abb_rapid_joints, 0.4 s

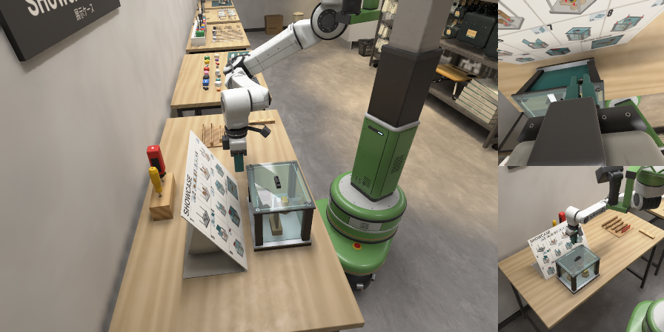R joints 50 60 -104 129 58 -99 100, 716 87 208, 0 -1 -100, -35 -94 0, 10. Torso joints 592. Base. Camera 996 780 768, -33 -73 -60, -90 44 -4
MoveAbsJ [49.7,60.3,-103.7,128.6,58.3,-98.9,100.4], vmax, fine, tool0;
g_MoveTo 9.8;
Set_torso [592.5];
Set_base [0.0,0.0,0.0];

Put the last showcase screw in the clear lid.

MoveAbsJ [31.5,62.8,-97.8,121.9,62.5,-98.1,110.6], vmax, fine, tool0;
g_MoveTo 0.0;
